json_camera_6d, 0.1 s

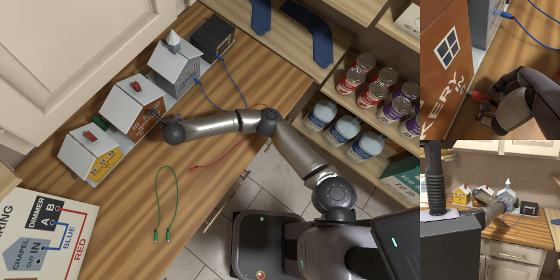R -163 -62 1027, -63 8 77, 65 -49 59, 2, tips 15 28 90, 15 47 92, 5 37 53, -8 36 47. Base. Camera 989, 5 -32 -95
{"arm": {"position": [-0.163, -0.062, 1.027], "rotation": [-0.426, -0.868, -0.256, 0.646, -0.490, 0.586], "gripper": 0.002, "thumb": [0.015, 0.028, 0.090], "index": [0.015, 0.047, 0.092], "middle": [0.005, 0.037, 0.053], "ring": [-0.008, 0.036, 0.047]}, "base": [0.000, 0.000, 0.000]}

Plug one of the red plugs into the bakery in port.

{"arm": {"position": [-0.168, -0.067, 1.029], "rotation": [-0.422, -0.870, -0.256, 0.649, -0.487, 0.585], "gripper": 0.000, "thumb": [0.016, 0.033, 0.088], "index": [0.016, 0.042, 0.089], "middle": [0.005, 0.037, 0.053], "ring": [-0.008, 0.036, 0.047]}, "base": [0.000, 0.000, 0.000]}
